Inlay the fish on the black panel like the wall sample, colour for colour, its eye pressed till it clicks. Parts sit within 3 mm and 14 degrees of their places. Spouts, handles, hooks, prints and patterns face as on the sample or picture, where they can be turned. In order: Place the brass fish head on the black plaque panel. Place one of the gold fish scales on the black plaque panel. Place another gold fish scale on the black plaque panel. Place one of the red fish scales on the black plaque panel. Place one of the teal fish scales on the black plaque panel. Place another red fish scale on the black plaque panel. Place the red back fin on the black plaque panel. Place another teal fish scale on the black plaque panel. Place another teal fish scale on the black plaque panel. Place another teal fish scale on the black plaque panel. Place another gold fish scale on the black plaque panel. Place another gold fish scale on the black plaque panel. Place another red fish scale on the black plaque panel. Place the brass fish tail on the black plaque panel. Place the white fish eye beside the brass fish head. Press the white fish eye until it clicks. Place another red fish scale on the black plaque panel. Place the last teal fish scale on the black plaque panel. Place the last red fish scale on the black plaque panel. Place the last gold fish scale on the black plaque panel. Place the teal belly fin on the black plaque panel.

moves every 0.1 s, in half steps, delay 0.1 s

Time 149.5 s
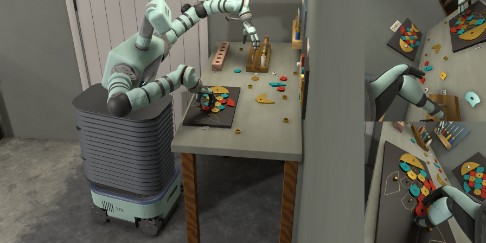C529 R512710659500600500587500549031t513518604i518560605m504562605e431675608 L573683764500600500454500589080t513510603i518411604m503410605e515655838

hold
Rt500498500i500502500
R497498501
R497496501i500502500
R497492501t500499500
R500486500
R507478503500502500500
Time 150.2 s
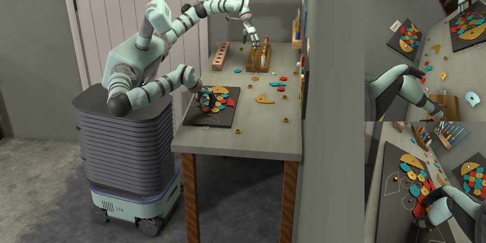C529 R512709659500600500587500549035t512516604i518563605m503564605e431675608 L573683764500600500454500589080t513510603i518411604m503410605e515655838

R520472510t500497500i500503500m500503500
R540474518496504499500t500491500i500508500m500508500
R560480528493506495500m500508500
R577488535491508494500
R586496538491510494500
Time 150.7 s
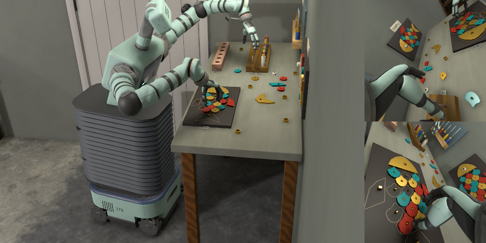C529 R521704663501600497588500547049t512509604i518570605m503570605e443675610 L573683764500600500454500589080t513510603i518411604m503410605e515655838

R592498540491512494500
R592496540491512494500
R592496540490510494500
R590498540490510494500
R590500540493512495500
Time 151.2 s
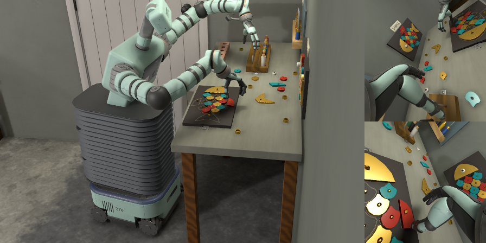C529 R549703674503599488593501537053t512507604i518571605m503572605e473676626 L573683764500600500454500589080t513510603i518411604m503410605e515655838

R590500538495512496500
R582514532497508497500
R568528529500506496500
R547526518500506496500
R526518510
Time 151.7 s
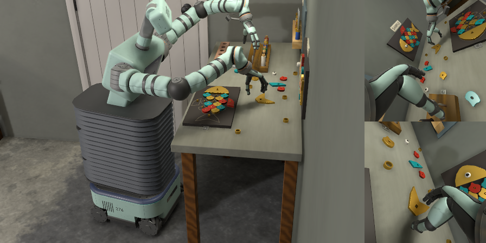C529 R570707682503599485596501529053t512507604i518571605m503572605e486678641 L573683765500600500454500589080t513510603i518411604m503410605e515655838

R511508504
hold
hold
hold
hold
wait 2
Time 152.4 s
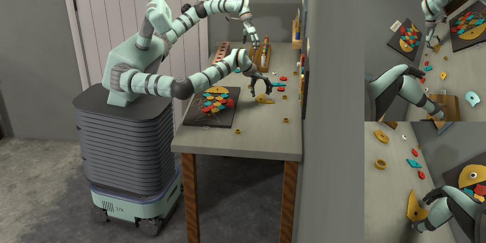C529 R574709684504599484596500528053t512507604i518571605m503572605e489679645 L573683765500600500454500589080t513510603i518411604m503410605e515655838

R496496499
hold
R496496499
hold
R496496499
R496498499
R498506499
R501514498502498501500
R500518496
R497520497t500504500i500496500m500497500
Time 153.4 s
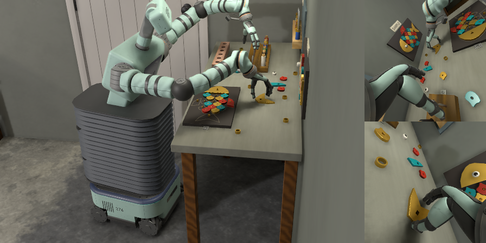C529 R575712683504599485596500529053t512507604i518571605m503572605e488680645 L573683765500600500454500589080t513510603i518411604m503410605e515655838

R497516497t500506500i500494500m500492500
R499512497m500490500
Rt500505500i500495501m500495500
R496502499t500499500i500496501m500502500
Ri500495500
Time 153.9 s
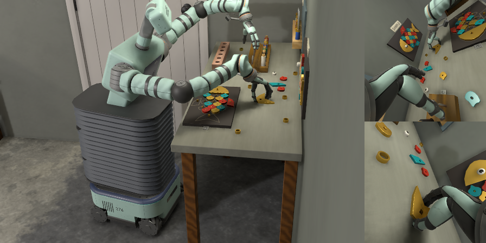C529 R575715683505599485596500529042t512511605i518566605m503565605e488683644 L573683765500600500454500589080t513510603i518411604m503410605e515655838

Rt500503500i500498500m500498500
Rt501514499i500492499m500493499
Rt502523496i500486497m500490498
Rt502524494i500483496
Rt502524494i500482496m500489497
R496496499
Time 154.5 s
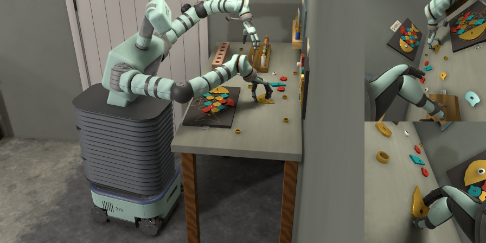C529 R575715683505599486596500529038t513514604i518565605m504565605e488683644 L573683765500600500454500589080t513510603i518411604m503410605e515655838

R496486499
R496474499t501524494
R494464500
R492458499500506500500
R489456496500512500500
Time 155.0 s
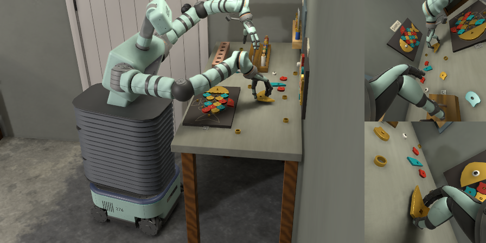C529 R575710683504599485596500528038t513514605i518564605m504564605e488681645 L573683764500600500454500589080t513510603i518411604m503410605e515655838

R484458492501522498500
R475464486499530497500
R467476480498534499500
R462488476499538502500
R460496476502538501500
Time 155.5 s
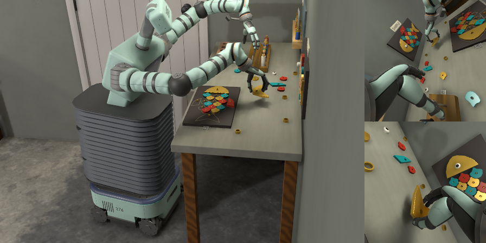C529 R568703679500599484600500499038t513514605i518564605m504564605e486673641 L573683764500600500454500589080t513510603i518411604m503410605e515655838

R458496475500536500500
R458496475499538502500e487476489
R458496477500538500500e488474491
R458494477500536500500
R458494475499538502500
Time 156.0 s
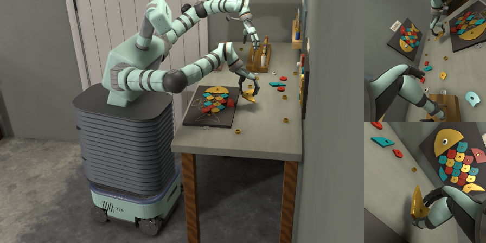C529 R558703673496599485595499467038t513514605i518564605m504564605e482668637 L573683764500600500454500589080t513510603i518411604m503410605e515655838

R458496475499538502500
R458496475500538500500
R458496475500538500500
R458494475499538502500
R458494475501536503500
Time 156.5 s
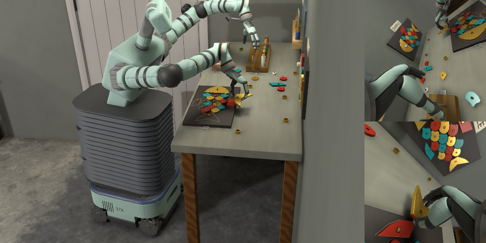C529 R547703666491599488577499436038t513514605i518564605m504564605e478660635 L573683764500600500454500589080t513510603i518411604m503410605e515655838

R458496475501536503500
R458496475499538502500
R458494475500538500500
R458494475500538500500
R458496475499538502500
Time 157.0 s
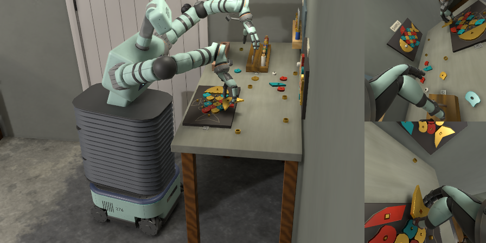C529 R536703659487599493550500413038t513514605i518564605m504564605e473652634 L573683764500600500454500589080t513510603i518411604m503410605e515655838

R458496475499538502500
R460496476499538502500
R458496475499538502500e486464514
R458496475500538500500e484456519
R458494475500538500500e483460517
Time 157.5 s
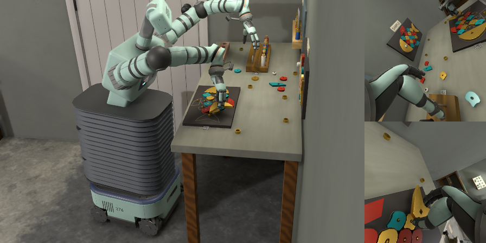C529 R525703653485599497516500401038t513514605i518564605m504564605e468642636 L573683764500600500454500589080t513510603i518411604m503410605e515655838

R459494478500536500500e485466516
R465506480500536500500e494478515
R472514483501534503500e503486519
R481514488501526503500e507488520
R488508493500516500500e509492516
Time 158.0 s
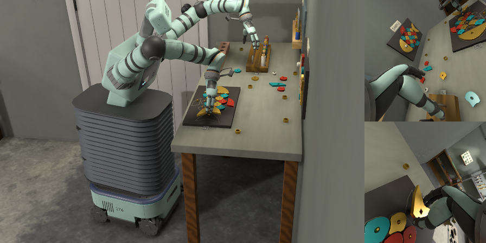C529 R516705648484599503482500402038t513514605i518564605m504564605e464634640 L573683764500600500454500589080t513510603i518411604m503410605e515655838

R493500497e507498509
hold
hold
R498496499
hold
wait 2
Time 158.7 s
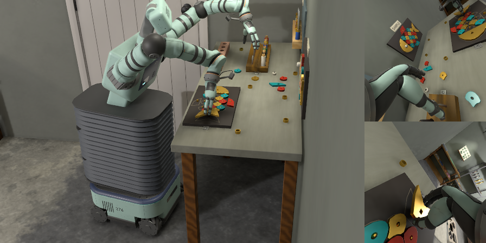C529 R515707647485599504478500402038t513514605i518564605m504564605e464632642 L573683764500600500454500589080t513510603i518411604m503410605e515655838

R500502500497498514500
R503508499497494525500
R502508501498496516500
R498506499
R496504499
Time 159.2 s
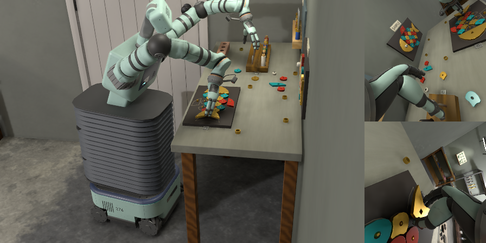C529 R516709647473596502481496402038t513514605i518564605m504564605e469634645 L573683764500600500454500589080t513510603i518411604m503410605e515655838

R496502499
R498500499
R498500499t501519496i499488498m500493499
R498500499t500507499i500496499m500497499
Rt500499500i500501500m500501500
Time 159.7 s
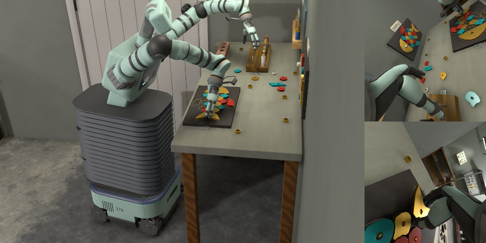C529 R516711647473596502480496402039t513513605i518564605m504564605e470635645 L573683764500600500454500589080t513510603i518411604m503410605e515655838

Rt500499500
Rt500498500i500502500m500503500
Rt500497500i500503500m500503500
Rt500495500i500505500m500505500
Rt500497500i500503500m500503500
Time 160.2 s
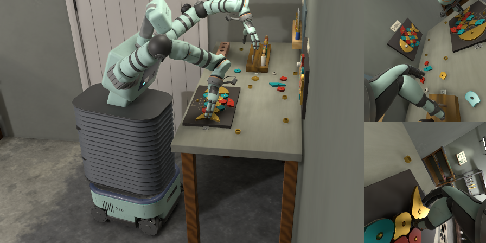C529 R516710647473596502480496402044t512510605i518567605m504567605e470634645 L573683764500600500454500589080t513510603i518411604m503410605e515655838

Ri500502500
hold
R496496500
R496492500
R498486499500498500500
R499476497500494500500
R500470496500488500500t500502500i500498500m500499500
